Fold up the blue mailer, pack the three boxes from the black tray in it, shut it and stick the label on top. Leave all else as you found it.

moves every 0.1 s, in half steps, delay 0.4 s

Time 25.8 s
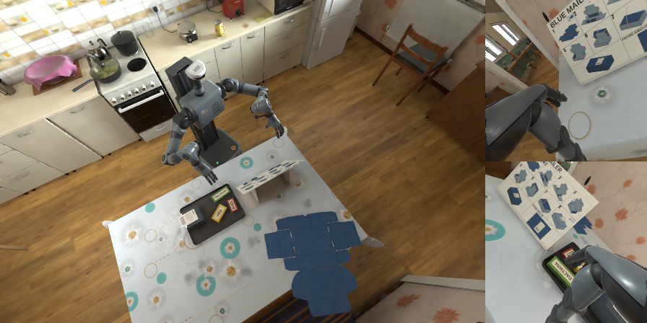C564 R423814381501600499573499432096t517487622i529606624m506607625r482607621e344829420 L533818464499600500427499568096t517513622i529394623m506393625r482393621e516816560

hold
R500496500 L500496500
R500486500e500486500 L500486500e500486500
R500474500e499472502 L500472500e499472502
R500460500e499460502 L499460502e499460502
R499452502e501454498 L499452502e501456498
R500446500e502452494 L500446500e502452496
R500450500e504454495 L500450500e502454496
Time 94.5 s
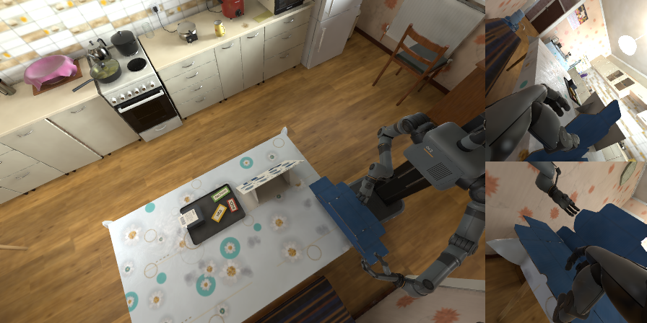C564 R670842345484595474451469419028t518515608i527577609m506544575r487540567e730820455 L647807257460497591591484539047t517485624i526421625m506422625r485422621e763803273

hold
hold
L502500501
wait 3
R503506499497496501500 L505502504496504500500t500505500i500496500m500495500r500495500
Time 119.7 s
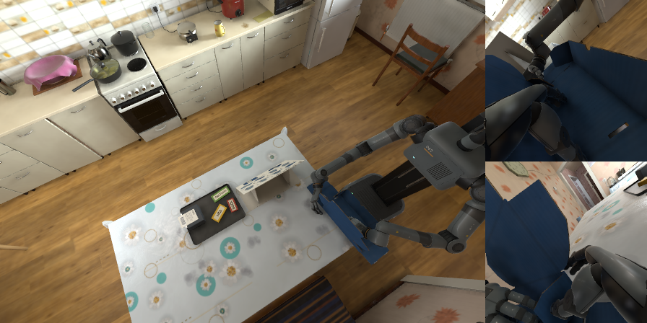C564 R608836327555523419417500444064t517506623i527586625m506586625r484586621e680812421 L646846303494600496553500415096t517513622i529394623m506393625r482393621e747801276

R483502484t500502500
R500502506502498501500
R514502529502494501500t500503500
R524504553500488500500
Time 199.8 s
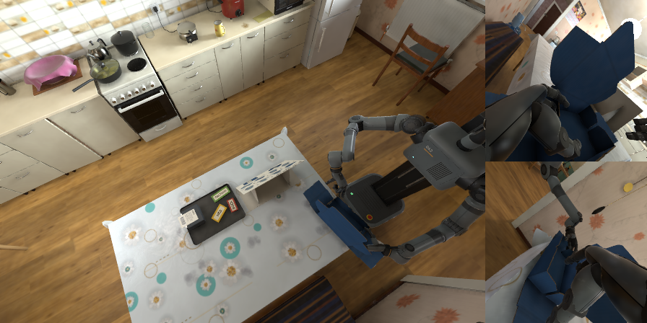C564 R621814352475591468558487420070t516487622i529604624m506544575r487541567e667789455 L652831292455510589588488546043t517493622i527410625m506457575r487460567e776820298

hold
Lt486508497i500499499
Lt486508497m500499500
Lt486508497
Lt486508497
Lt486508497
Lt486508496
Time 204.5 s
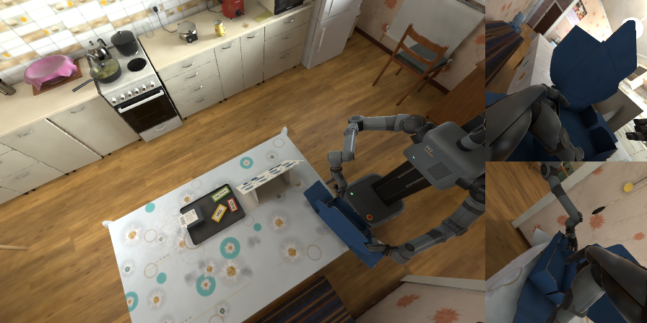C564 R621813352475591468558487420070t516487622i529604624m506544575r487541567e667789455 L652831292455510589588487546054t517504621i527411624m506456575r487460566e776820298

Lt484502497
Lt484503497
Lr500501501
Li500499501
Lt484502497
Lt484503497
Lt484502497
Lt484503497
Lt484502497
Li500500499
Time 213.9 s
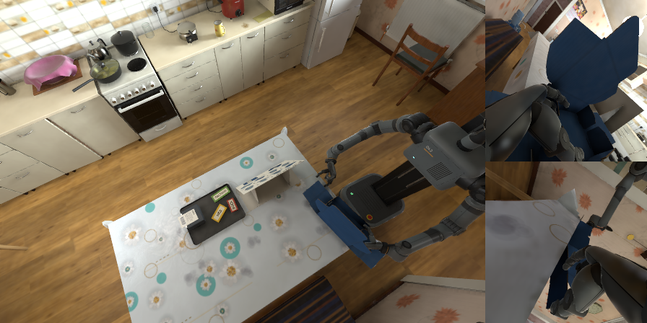C564 R612840377418511443557501418043t517506624i527586625m506544575r487540567e715815464 L649831295455510589588487546054t516504621i527411625m506456575r487460567e775821299

R485502490 L502518501
Lt486498498
R497502497
Lt486497498
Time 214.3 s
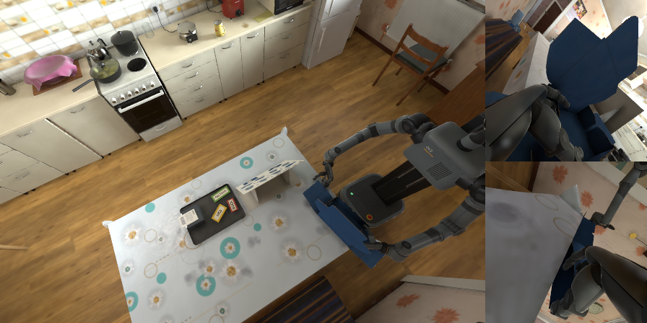C564 R607841373418511443557501418043t517506624i527586625m506544575r487540567e710816460 L649831295456510589588487545052t516503621i527411625m506456575r487460567e775821298

Li500499500
hold
hold
Lt487497499
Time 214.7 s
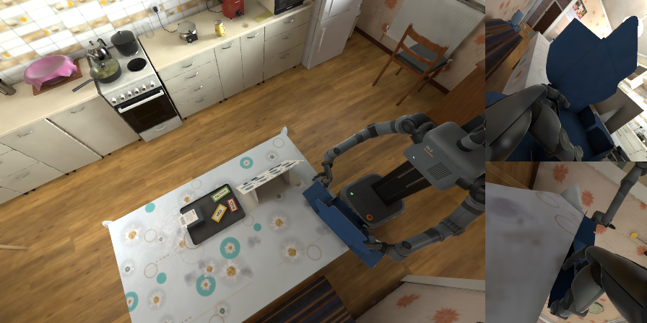C564 R606841372418511443557501418043t517506624i527586625m506544575r487540567e708816459 L649831295456510589588487545052t516502621i527411625m506456575r487460567e774821298

R500502500 Lt487496499
hold
Lt487495499
Lt488495499
hold
R497500497
R498498495 Lt488495499
R501498492
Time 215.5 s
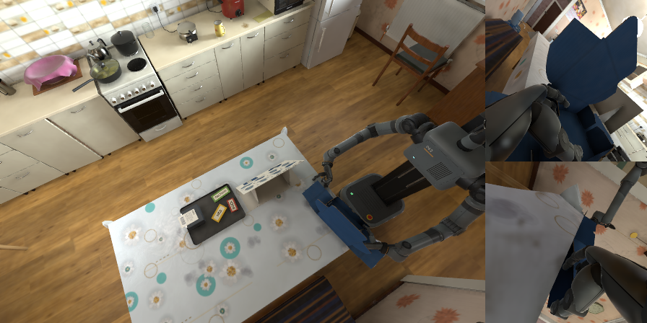C564 R606841372418511443557501418043t517506624i527586625m506544575r487540567e708816460 L649831295456510589588487545051t516501621i527410625m506456575r487460567e775821298

R505498489501498498500
R507500483i500501499 Lt488495499i500501500
R508502481501498498500 Lt488494499
R508502480502496496500t500498500i500504499
R510500480504496495500i500503500 Lt489495499
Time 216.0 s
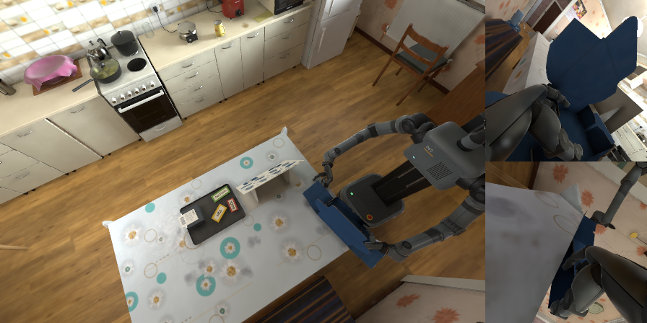C564 R606840371418511443557501418043t517506624i527586625m506544575r487540567e708816460 L649831295456510589588487545050t516500622i527410625m506456575r487460567e775821299

R509498482505496493500t500497500i500504501 Lt489494499
R508496481506494491500t500498500
R505496483506494491500i500502500
R501498487505496493500 Lt490493499
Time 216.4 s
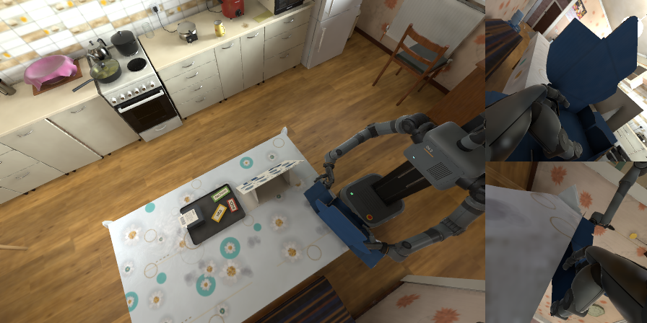C564 R608840368419512442559501419043t517505624i527587624m506544575r487540567e708816460 L649831295456510589588487545048t516498623i527411625m506456575r487460567e775821299

R501500492502498494500
hold
Ri500501500 Lt490493500
R496502498 Lt490493500
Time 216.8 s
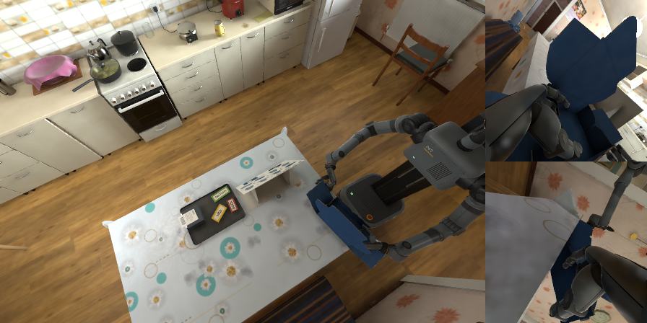C564 R611839364423519439562501421048t517503624i528591625m506544575r487540567e705814462 L649831295456510589588487545047t516498623i527411625m506456575r487460567e775821299

hold
Ri500500499 L498516499t490492500
R496502498501500498500t500496500i500504500 Lt490493500i500499500
R497500497502498494500i500506500 Lt491493499
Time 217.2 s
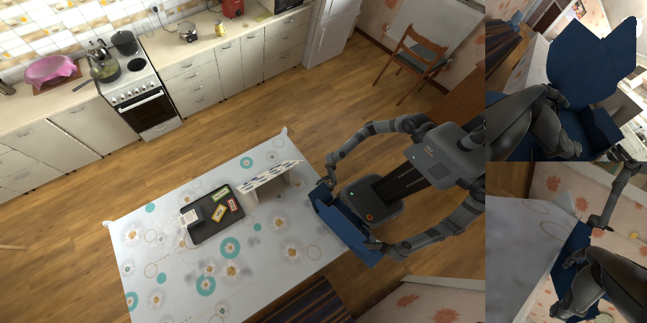C564 R611839363424521439563500422048t517503624i528591625m506544574r487540567e704813462 L649831295456510589588487545047t516497623i527411625m506456575r487460567e775821299

R498498495506496491500t500498500i500504500 Li500499500
R497492492510494485500t500494500i501508500e464476515 Lt491494499i500499500
R495488491513492477500i501508499e452466517
R492484493517492474500
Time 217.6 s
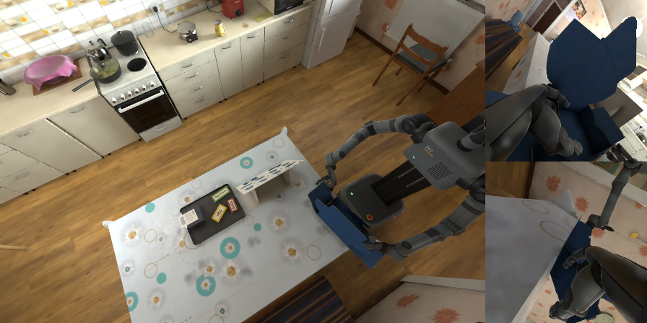C564 R611839363424522439563500422051t517500624i528592625m506544575r487540567e703813462 L649831295456510589588487545047t516496624i527410625m506456575r487460567e775821299

R493482491518494473500t501496499i501507498
R493482491518494471500t500496499i501510497 Lt491495499
R494482489518494471500i501511496 Lt491496499
R494484489518496471500i501507497
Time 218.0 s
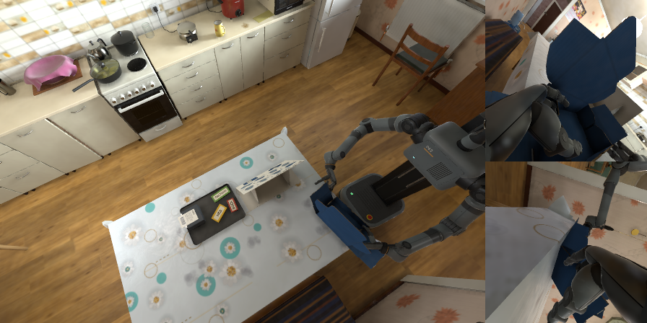C564 R611837362431536438566498425061t516494624i528599626m506544575r487540567e697809465 L649831295455510589588488546047t516496623i528409625m506456575r487460567e775821299

R496484488518496471500t500499500
R497482486516496470500t500497499i500506498 Lt491497500i500501500
R498480484516496470500
R500480485518496471500i500503498
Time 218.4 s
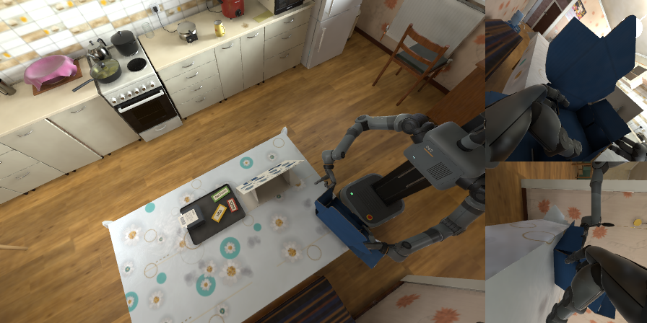C564 R610834361441555441568495427067t517490623i529605624m506544575r487540567e686801465 L649831295455510589588488546046t517495623i528409625m506456575r487460567e774821299

R500478483518498473500i500501499
R500474485513500477500i500501499
R501474487508502481500 Lt491497499
R499480491505504489500i500499500
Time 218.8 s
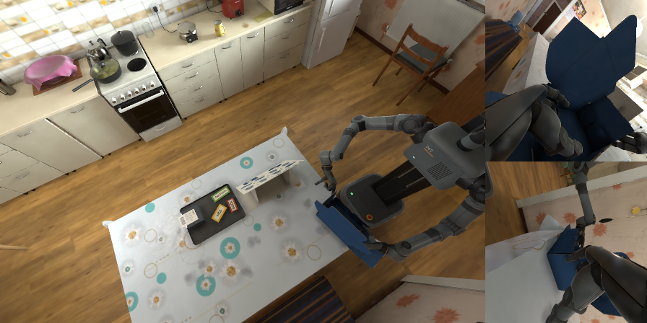C564 R611830358459575449568488428072t517488622i529609622m506544575r487540567e676796461 L649831295455510589588488546047t517496624i528410625m506456575r487460567e774821299

R498486495i500498501
Ri500496502
R496498498498500499500i499495502
R496502498i499494502
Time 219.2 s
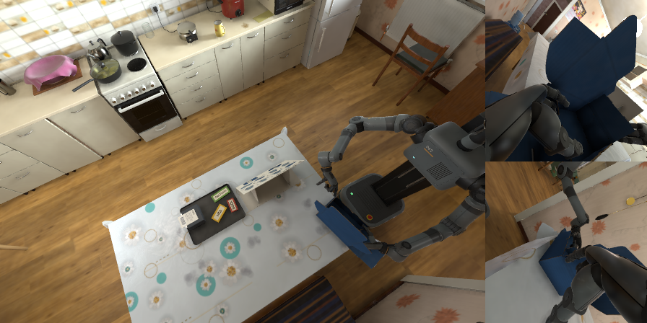C564 R611824356471585456566484427072t516487622i529607622m506544575r487540567e669792456 L649831295455510589588488546047t517497624i528410625m506456575r487460567e774821299

Lt491498499
Ri500497501
hold
hold
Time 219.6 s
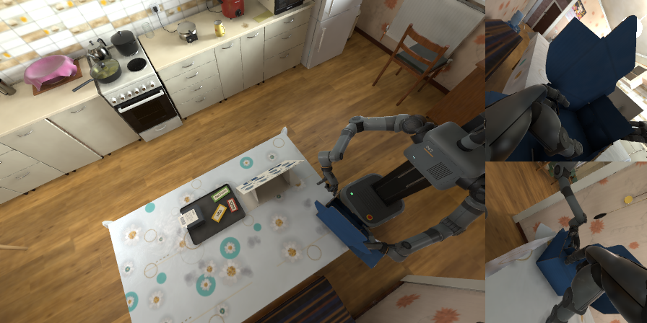C564 R611823356472585456565484426069t516487622i529602624m506544575r487540567e668791456 L649831295455510589588488546047t517496624i528410625m506456575r487460567e774821299

hold
R498498495503500499500i500501499 L501518498
R496492488503498497500i500502499
R495482481506496496500i500503499 L500520500t490498499
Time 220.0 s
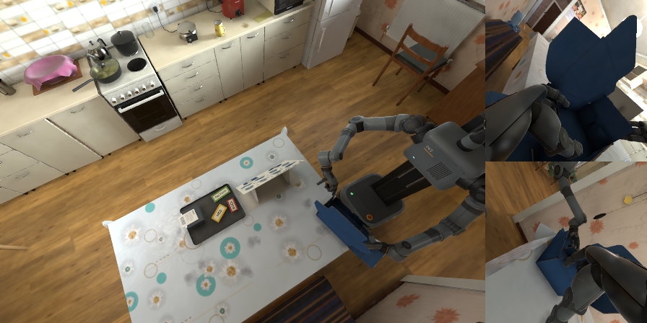C564 R611823356472585456565483426066t516487622i528596626m506544575r487540567e668791455 L649831295455510589588488546047t517497623i528410625m506456575r487460567e774821299

R495474474509496493500 L500522500
R501470470511496494500 Lt489498499
R506472468513498494500
R511480468516500493500i500501500
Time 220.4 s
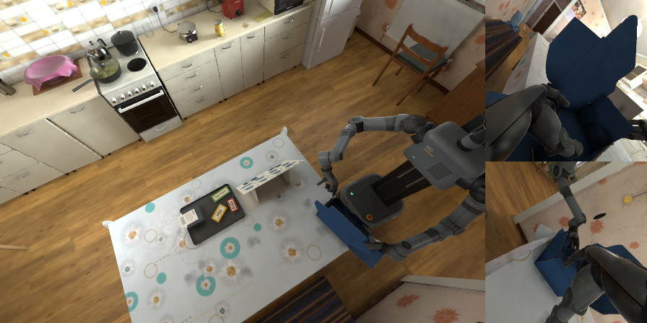C564 R611822355473586457566484426066t516487622i528596626m506544575r487540567e667790454 L649832295455510589588488546047t518497624i528410625m506456575r487460567e774821299

R515486467517502494500 Lt488497499
R513496473515502495500
R508502481512502496500 Lt487497499i500499500
R502506490
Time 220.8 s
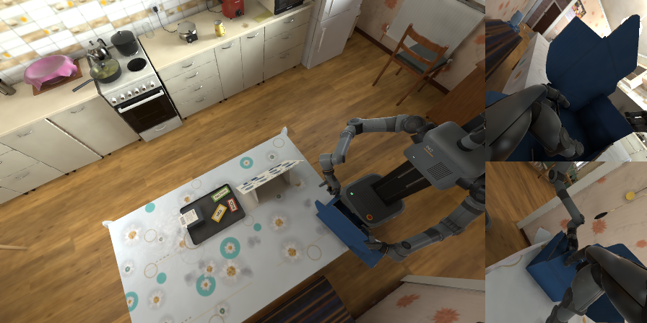C564 R612815349478591464567487427066t516487622i528596626m506544575r487540567e662787448 L649832295455510589588488546048t518497623i527410625m506456575r487460567e774821299

hold
hold
Ri500504499 Lt486497498
hold
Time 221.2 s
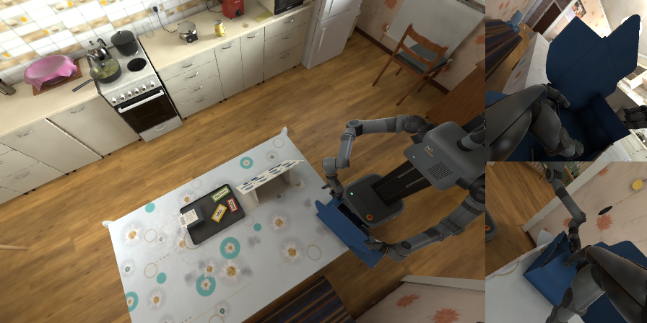C564 R615814345480595474565493425065t516487622i528594626m506544575r487540567e659784443 L649832295455510589588488546048t518498624i528410625m506456575r487460567e774821299

hold
hold
Lt485497499
hold
hold
Lt485496498
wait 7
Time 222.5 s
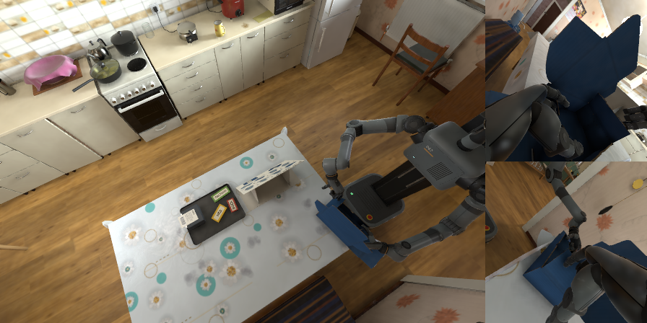C564 R615814345480594474565493425066t516487622i528595626m506544575r487540567e659784443 L649832295455510589588487546048t518497623i528410625m506456575r487460567e774821299

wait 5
R501504492504500500500
R503508486511502500500
R509516478517504500500
R511522472522504500500
R510528470525506502500
R509534471525506502500i500502500
R506536479522504505500 Lt485496499
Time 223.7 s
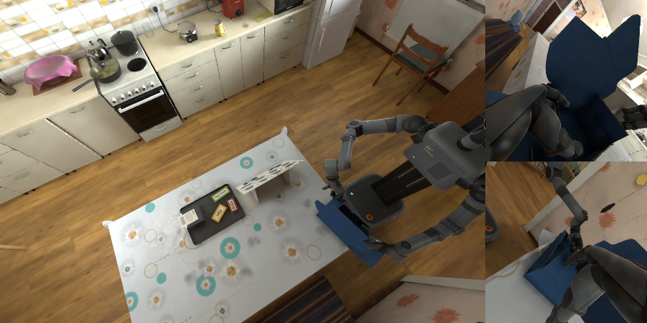C564 R616815344480596479565497424066t516487622i528595626m506544575r487540567e658783441 L649832295456510589588487546048t517497623i528410625m506456575r487460567e774821299

R503536482519504508500
R501530487514504508500
R499522493509502506500 Li500499499
R497514497 Lt485496498
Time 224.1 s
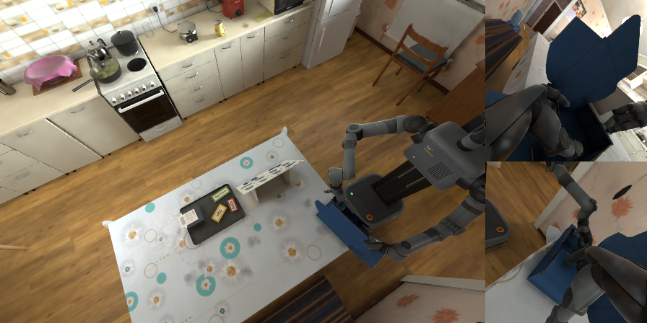C564 R619821339479598496562510422066t516487622i528596626m506544575r487540567e656782433 L649832295455510589588487546048t517497623i528410625m506456575r487460567e774821299

Ri500501499 L501522498
R496506498502500501500 Li500499500
Ri500502499
Ri500501500
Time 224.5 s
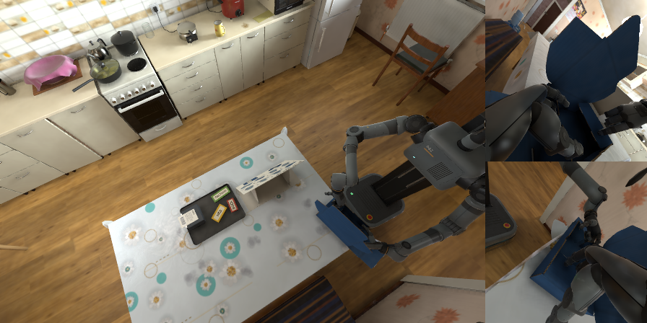C564 R619825337475597505560519422067t516487622i528597626m506544575r487540567e655782429 L649832295455510589588487546048t517498624i528410625m506456575r487460567e774821299

Ri501505500m500500501
Rm500501510r500499504
Ri501505499m500508529r501499521
Ri500505498m500535545r499523547 Li500500501
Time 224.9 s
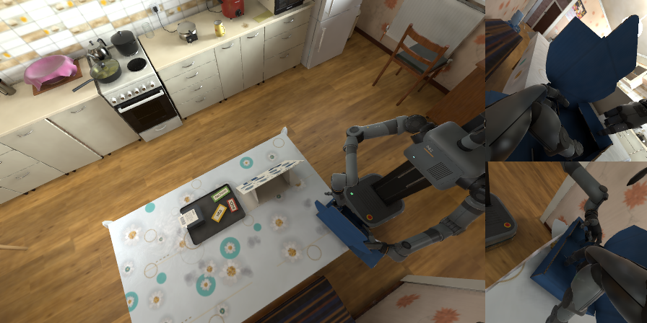C564 R619826337475597505560520422067t516487622i528598625m506544575r487540567e655782429 L649831295455510589588487546048t517497624i528409624m506456575r487460567e774821299

Rm500555538r496558549
Rm500548519r495560530
hold
Rm500518499r498519498
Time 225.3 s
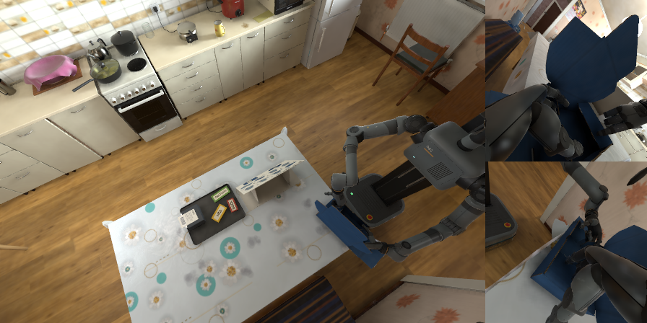C564 R619826337474597505560520422070t516487622i529602625m506544587r487538574e655782429 L649832295455510589588487546048t517497624i528409624m506456575r487460567e774821299

Rm500515498r499510499
R497508497t500503501i500502499m500506499r500503499 Lt494496500i500501500
R501516492502500501500m500497500 Lt499493500i500505500m500500497r500500498
R504520491504500502500t500504501i500499500m500492501r500496500 Lt499491500i500507500r500500497
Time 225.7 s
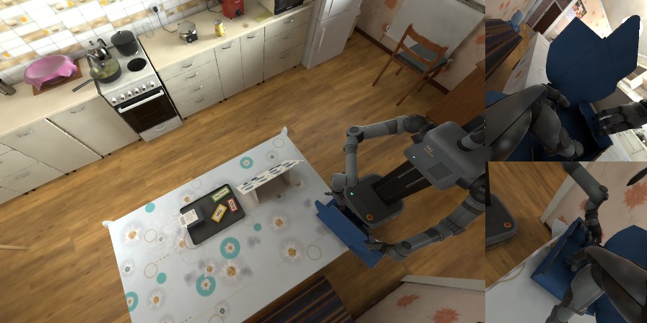C564 R619826337474597505560520422096t516487622i529603625m506600625r483599622e655782429 L649832295455510589588487546048t517497624i528409625m506456575r487460567e774821299

R502518490t501500500i500501500m500498501e498498495 Lt497492500m500500497
R500514494t500509502i500496500m500496500r500495500 Lt496496500m500500497r500500497
R500512496502500501500t500518504i500492501m500494501 Lt495498500i501500500m500500497r500500497
R500512496t500524504i499488501m500491501r500495500 Lt495500500i500499500m500500497
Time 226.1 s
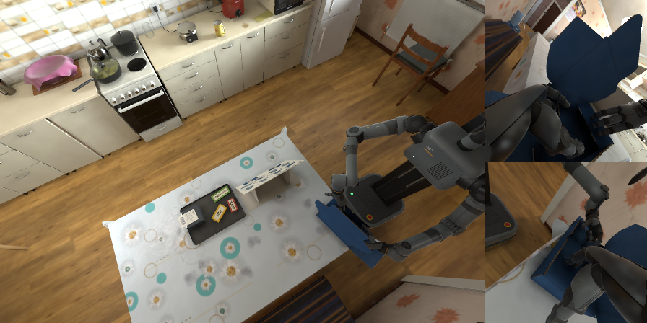C564 R620827337474596506560521422096t517489623i528600625m506607624r482604621e655782429 L649832295455510589588488546046t521496624i527412625m506456574r487460566e774821299

R500512496504500502500t501530501i499485500m500490500 Li500498500r500499499
R499512497t501516500i500493499m500495500r500497500 Lt494500500i500498500m500500501r500499500
R499510497t501515499i500491499m500495500r500497500 Li500498500r500499501
R502510494503500499500t501513498i500493499 Lt494500500i500498500m500500503r500500502
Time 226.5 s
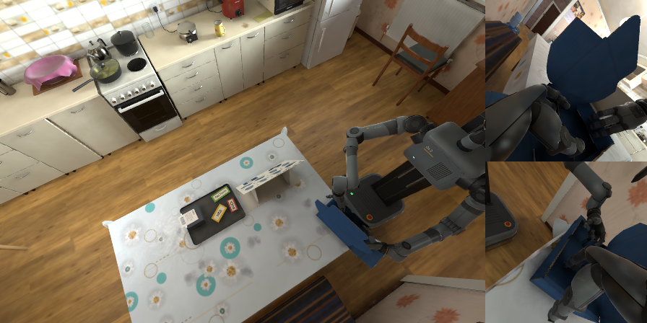C564 R621829335474596507560521423084t517498625i528595627m506602625r483600621e655782428 L649832295455510589588489546043t522495624i527415625m506456570r487460562e774821299

R503512493t501514497i499490499m500495500r500497500 Lr500500502
R506514491t501514496m500496499r500496500 Lm500500502r500501502
R506514491499500497500t501515495i500492498m500495499r500495500
R505516493498498495500t503529490i498478495m500481498r501491500 Lt495499500m500500501r500500501
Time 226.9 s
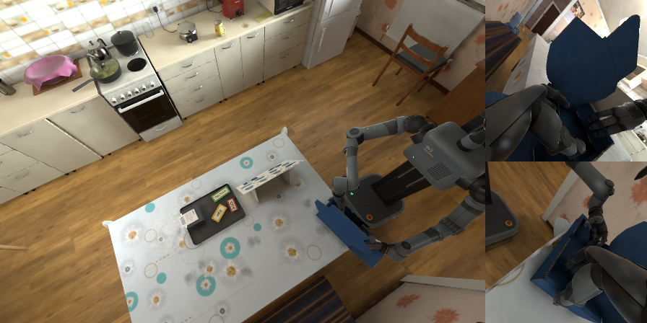C564 R621830335473596508559523423053t517519627i527585627m506593625r483596621e655782427 L649832295455510589588490546046t522497624i527412625m506456570r487459562e774821299

R504518491496498494500t502522493i499483496r501487500 L502516496r500500501
R504522491495498491500t501510498i500495499m500495500r500495500
R502524494494498489500t500495502i501510502m500512501r499506500 Lt495496500i500503500
R499526497494498487500t500498502i501509503m500511501r499506500 Lt495494500i500504500m500500499r500500499
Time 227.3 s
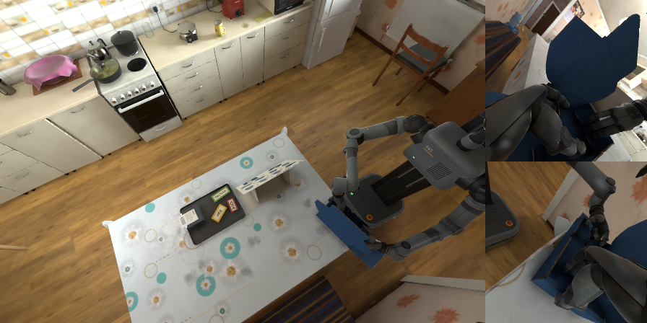C564 R621832335474596509559523423044t516520625i526576625m506586624r484590621e655783426 L649832295455511589588489546048t522498624i527411625m506456572r487460564e774821299

R496524500494498489500t500499501i501506502m500507500r500504500 L499516502m500500497r500500498
R491520505494498489500i500500501 Lt495496500i500501500r500500497
R491518505496498490500i500501500m500502500r500501500 Lt494498500r500499498
R493516506495500491500i500499500m500499500r500500499 L497516503i500499500r500499500
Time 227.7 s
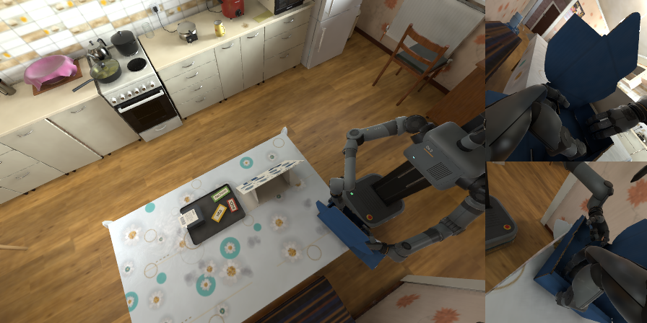C564 R622836335480598505561517423038t516522624i526572625m506581624r484586621e656784426 L649832294455510589588489546048t522499624i527411625m506456573r487460565e774821299

R493512506496500494500m500498500r500498500 Lm500500501r500500501
R493512506496500494500t501499499i499493498m500495500r500495500 L498516504t494498500i500499500m500500502
R492510503497500492500m500491500r501490500 Lt495498500i500499500r500500501
R492512503497500492500t501502499m500488500r501488500 Lm500500502r500500502
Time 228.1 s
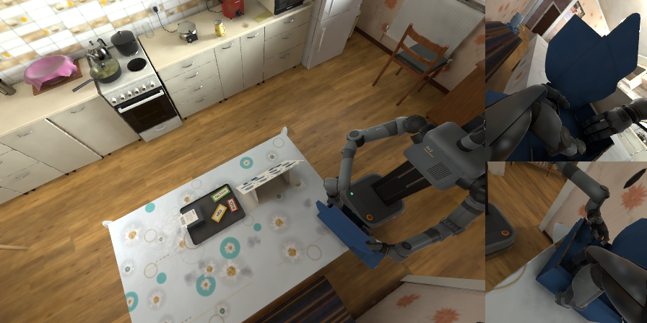C564 R621839335487599501563509423041t516522625i526576626m506585624r484588621e657786425 L649832294455510589588489546047t522498624i527413625m506456570r487459562e775821299

R494510504496498494500i500497499m500501500r501488500
R493510506t501510498i499494499m500503500
R494508504499500497500t502519495i499488498m500501499 L500516500m500500501
R495508502t501518495m500497499
